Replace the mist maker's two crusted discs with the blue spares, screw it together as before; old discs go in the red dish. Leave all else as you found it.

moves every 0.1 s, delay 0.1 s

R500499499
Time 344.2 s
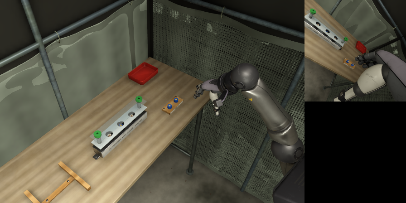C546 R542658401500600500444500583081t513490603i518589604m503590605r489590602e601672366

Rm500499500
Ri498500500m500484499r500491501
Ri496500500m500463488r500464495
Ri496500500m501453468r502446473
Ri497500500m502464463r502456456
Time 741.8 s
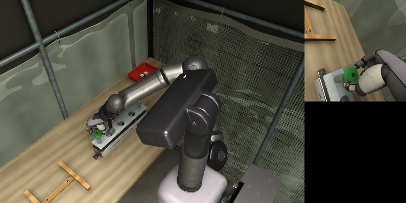C546 R442713415501600499404501528014t511521604i513558605m505536556r492534550e533638421

R501499500501569501500
R501499500502569501500m500501498r500501498e456490438
R501499500501569500500
R500499499501569500500
R500499499501569500500e455518471
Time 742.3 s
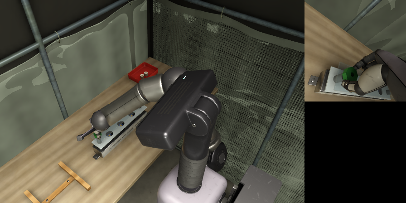C546 R443713416500600499468500595015t514520604i512557605m505537553r492535548e516627392

R500499498501569500500t501516496r500501499e456525484
R500499498500569500500e459530500
R500499499500568500500e462534512
R500499499499568500500
R500499499500562499500
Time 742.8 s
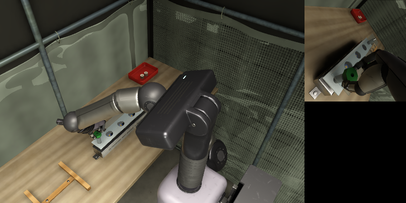C546 R443713416499600500561500579015t513520604i512557605m505537553r492536547e498636387

R500499499500542499500
R500499499500522499500
hold
hold
hold
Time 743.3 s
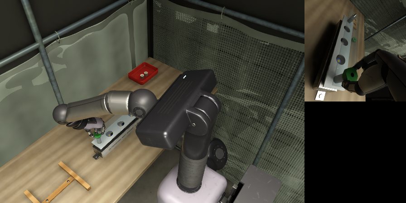C546 R443713416500600500591500542015t513520604i512557605m505537553r492536547e490645390

R500499499500499501500t501515496i503485495r500501500
R500499499500494501500t500507499i501493499
R500499499500476500500t500499500i500501500r500499500e511487498
R500499499500456500500t500498500i500501500r500499500
R500499500501441500500t500497500i500502500e529470497
R501499499501434500500t500496500i500503500
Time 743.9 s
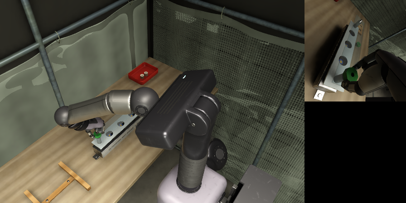C546 R442713416500600500580500560017t514519605i512559606m505537553r492535547e493642389

R501499498500432500500t499492500i500508500m500499503r500499503
R501499498500431500500m500499506r500499504e543473513
R500499498500431500500t499497500i500504500m500499506r500500505
R500499498500431500500m500500505r500499505e546485530
R500500498500432500500m500500504r500499504
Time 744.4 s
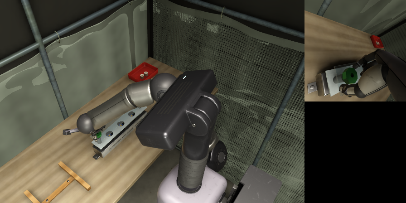C546 R443713416500600500497500600028t513511605i512567606m505536558r492534551e509630392

R500500498500432500500e546502547
R501500498500432500500
R500499498500432500500r500500501e544529567
R500499499500435501500
R500499500500438501500e533557570
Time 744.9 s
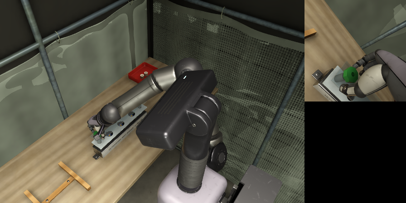C546 R443713415501600499415501553027t513512605i512567606m505536562r492533555e527631411

R500499502501441501500
R500500502501441501500
R500500501501439501500
R500499500500436501500
R500499500500433501500
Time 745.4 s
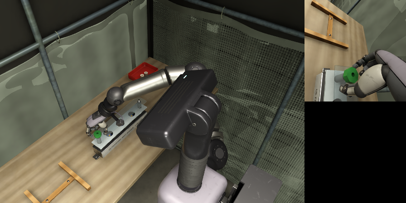C546 R443713416501600500404501471027t513512605i512567606m505536562r492533555e536655434

R500499499499431501500e461536505
R500499498499438501500
R500499497499458501500
hold
hold
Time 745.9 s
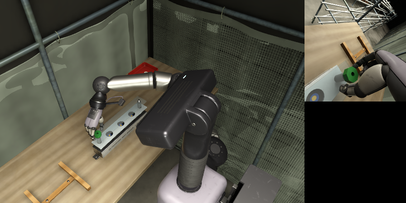C546 R443713416500600500460500408027t513512605i512567606m505536562r492533555e523669437

R501499499500498500500
hold
hold
R499500499500501500500t500503500i500497500
R500500499501506500500t500511500i500489500
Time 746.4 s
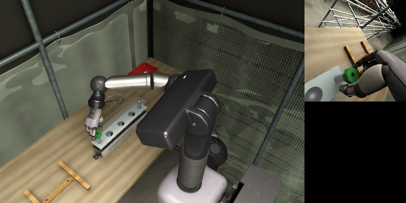C546 R443713416500600500466500406027t513512605i512567606m505536562r492533555e521669437

R500500499501524500500t500512500i501487500
R500499499501544500500t500512500i501486500
R500498499500559500500t500504500i500496499e541478502
R500499499500565501500t501509497i502487496m500500499r500500499
R500499499499565501500t502518494i503477492m500500498r500500497
